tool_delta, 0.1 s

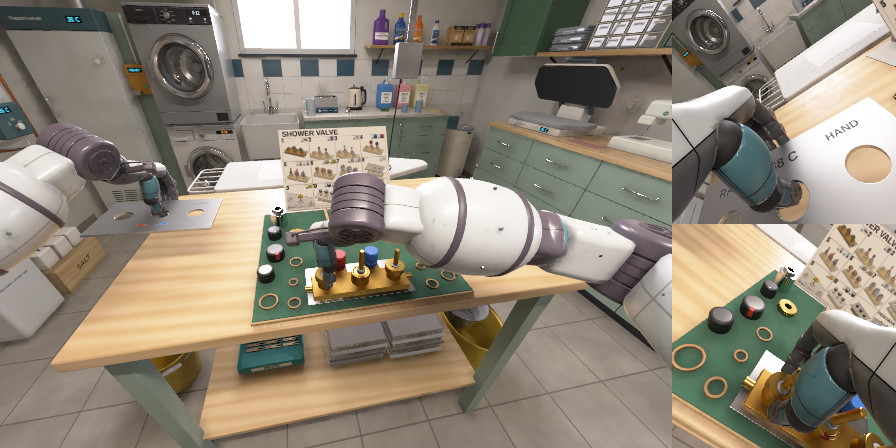R -25 403 421, -2 100 -1, -27 0 96, 24, tips 21 28 153, 23 88 155, 9 56 79. L -473 336 613, -3 98 18, 17 19 -97, 50, tips 22 -22 153, 30 -93 155, 6 -93 154. Base. Head -10 33. Camera 479, 0 55 84, 100 0 0

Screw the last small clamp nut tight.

R501500499499499549485t501508499i501491498m500500500 L500500499499500500485t501486498i500509499m500504499 B500500500 E500501
